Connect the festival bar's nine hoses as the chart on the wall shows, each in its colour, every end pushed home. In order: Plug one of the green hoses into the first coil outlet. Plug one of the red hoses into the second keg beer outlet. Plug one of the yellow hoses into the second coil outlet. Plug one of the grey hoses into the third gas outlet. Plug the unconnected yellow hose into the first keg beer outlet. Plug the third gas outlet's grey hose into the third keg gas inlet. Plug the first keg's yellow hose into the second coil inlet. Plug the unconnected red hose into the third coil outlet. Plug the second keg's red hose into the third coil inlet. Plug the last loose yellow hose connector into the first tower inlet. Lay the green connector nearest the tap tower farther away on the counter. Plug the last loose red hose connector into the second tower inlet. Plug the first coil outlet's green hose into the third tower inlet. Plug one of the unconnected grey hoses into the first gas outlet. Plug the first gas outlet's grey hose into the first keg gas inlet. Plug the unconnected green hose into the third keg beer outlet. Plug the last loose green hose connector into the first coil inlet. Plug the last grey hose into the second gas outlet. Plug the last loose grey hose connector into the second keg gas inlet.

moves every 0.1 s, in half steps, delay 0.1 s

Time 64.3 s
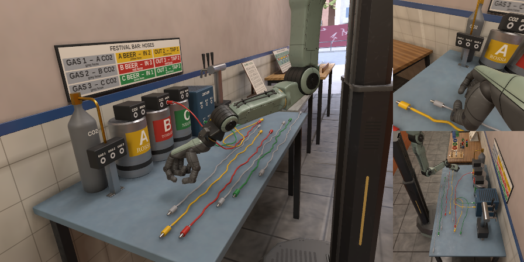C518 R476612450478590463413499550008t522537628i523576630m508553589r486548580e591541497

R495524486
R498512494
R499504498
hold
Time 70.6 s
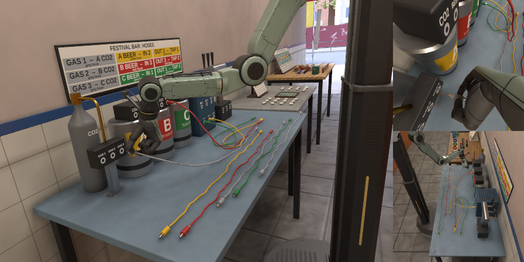C518 R434591476440575474541557571001t522541628i525568630m508555575r486552567e543527486

R495498503t504519490i504482489
R498500501t503515493i503486492m500500499r500501499
Rt502511495i502490495
hold
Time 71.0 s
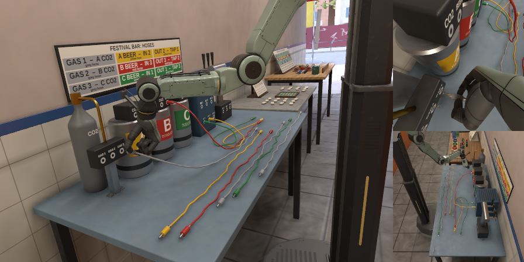C518 R433591477440575474540557571002t522540628i525568630m508555575r486553566e542526487

Rm500500501r500499500
hold
hold
hold
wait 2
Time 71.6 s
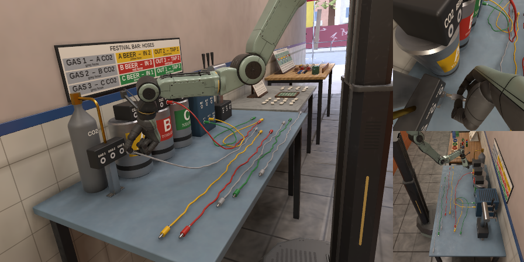C518 R433591477440575474540557571002t521540628i525568631m508555575r486552566e542526486

hold
hold
hold
hold
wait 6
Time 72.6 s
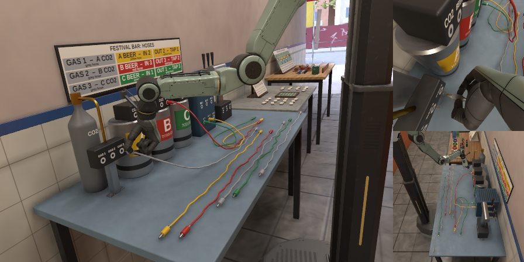C518 R433591477440575474540557571002t521540628i525568631m508555575r486552566e542526486

hold
hold
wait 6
R494502509
R488504518
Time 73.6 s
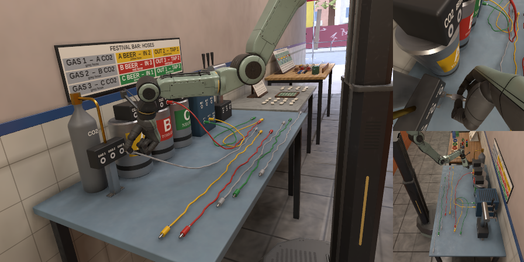C518 R433591477440575474540557571002t521540628i525568631m508555575r486552566e542526486

R487502517
R489500508
R489500505
R491498504500502500500t503511496r500500501
